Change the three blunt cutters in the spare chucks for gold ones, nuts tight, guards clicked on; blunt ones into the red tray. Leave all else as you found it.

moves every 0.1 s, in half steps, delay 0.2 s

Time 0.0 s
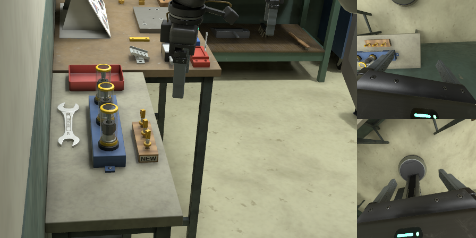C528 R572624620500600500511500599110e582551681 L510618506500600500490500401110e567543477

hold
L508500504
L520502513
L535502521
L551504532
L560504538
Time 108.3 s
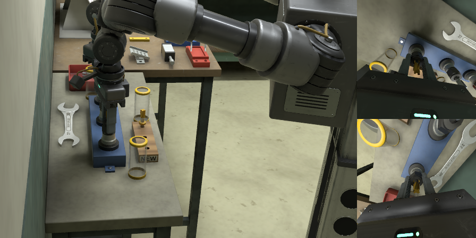C528 R461674613500600500419500441029e505584652 L470674554500600500485500599029e487576502

R501500502500618500500e500496497 L500500500500618500500
R501500502500618500500e501498502 L500500500500618500500
R501500502500592500500 L500500500500592500500
R501500502500546500500e501496502 L500500500500546500500
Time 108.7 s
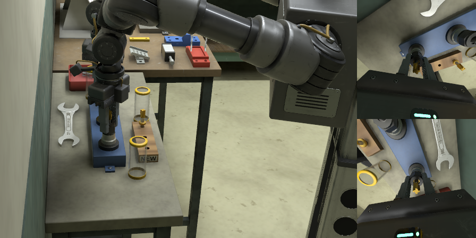C528 R460674613500600500405500532029e505586652 L470674554500600500572500570029e489572504

hold
hold
hold
R501500502500502500515 L500500500500504500515
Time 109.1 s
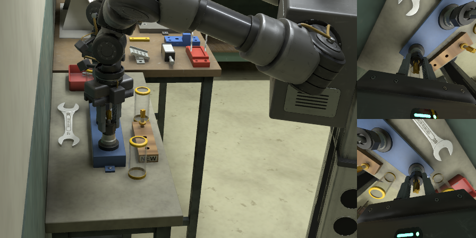C528 R460674613500600500409500542029e505585652 L470674554500600500578500562029e489571505

hold
hold
hold
hold
hold
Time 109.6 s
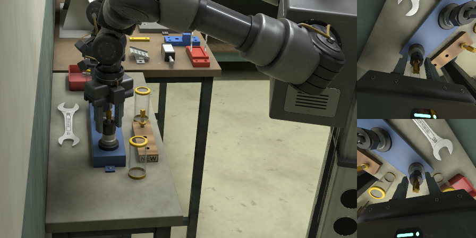C528 R461674614500600500410500543044e505585653 L470674554500600500579500561044e489571505

R500490500
R501470502
R502444503e510460500 L500490500500502500500
R505420506e519434499 L500474500500508500500
R507420517495510504490 L501450502500518500500
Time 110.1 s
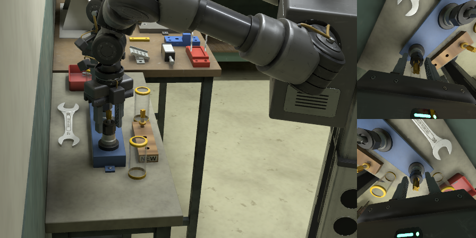C528 R461670614500600500410500543044e506581653 L470674554500600500579500561044e489570505

R511446529483526510500 L502428503501526502500
R515472541472536516500 L499430526500538500500
R516484553468540521500 L491450562497552500500
R514488556469540523500 L485476588497562500500
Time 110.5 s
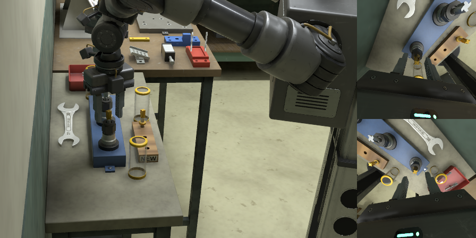C528 R462656618494600492415499553037e511574669 L470662554500600501588500548044e493562505

R512490553472540523500 L483494597500562500500e504494596
R511492542480532520500 L485512594500560500500
R510494527486524515500 L486526585501562502500
R505496514493514510500 L490546564503558500500
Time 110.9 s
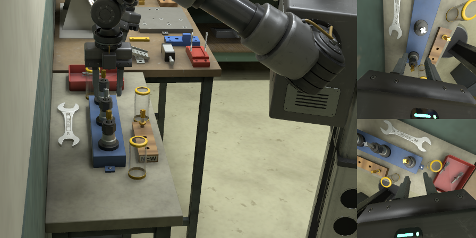C528 R465654629473593477435500576034e522579695 L467658573500600499600500506044e494560525

R500498507 L494564532502548499500e481550531
R498500501 L498566507500532500500e478552511
Re502492499 L499552498501514502500
L500530497
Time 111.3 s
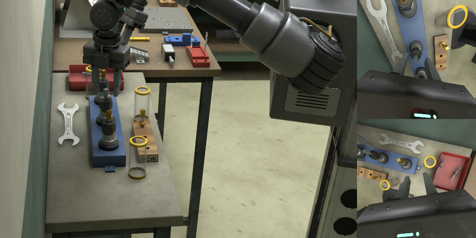C528 R466653632465590475442500581034e524581699 L465668584501600500595499468044e491569535

L502510499
L503502500
hold
hold
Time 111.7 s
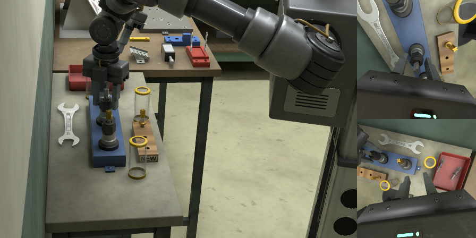C528 R466653632465590475441500581034e524580699 L465674584500600500594500465044e490572535

L499500498500500500460
L500500500500500500460
L500500500500500500460
L501500502500500500462
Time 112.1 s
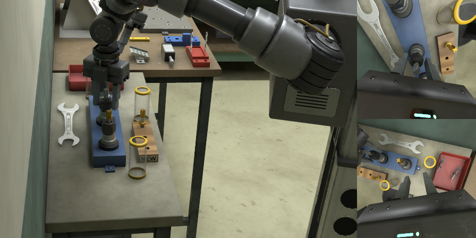C528 R466653632465591475441500581034e524580699 L465674584500600500594500465044e490572535

hold
hold
L500500500500474500500
L500500500500426500500
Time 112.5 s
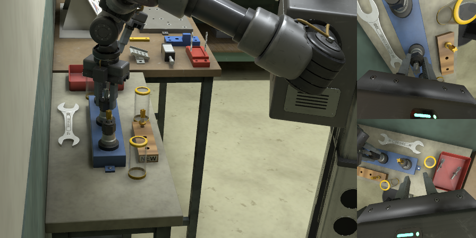C528 R466653632465591475441500581034e524580699 L465674584500600500594500465029e490572535

L500500500500390500500
L500500500500380500500
L500500500500378500500
L500500500500380500500
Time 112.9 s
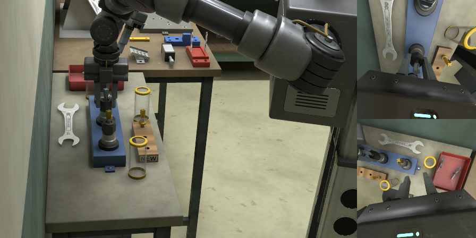C528 R466653632465591475441500581034e524580699 L465674584500600500595500532029e488577532

L501500502500378500500e491524492
L501500502500376500500
L501500502500378500500e494520492
L500500500500380500500e498508497
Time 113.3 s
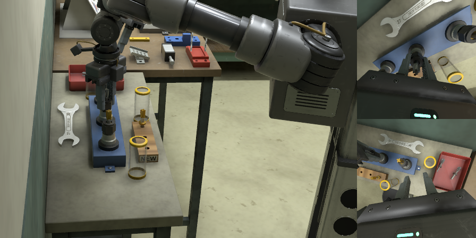C528 R466653632465591475441500581034e524579699 L465674584500600500534500594029e486582530

L500500500500378500500e500498497
L500498500500378500500e500500500
L500498500500378500500e499504498
L500498500500380500500e499504498
